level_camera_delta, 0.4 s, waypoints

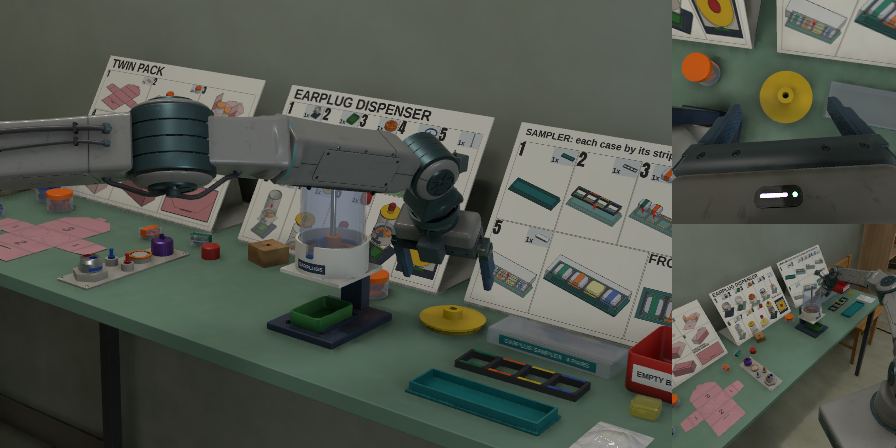R 174 533 1515, 22 83 51, 92 0 -40, 110. Camera 623, 1 29 96, 100 -3 0

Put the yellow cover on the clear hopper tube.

R503512505500500500460
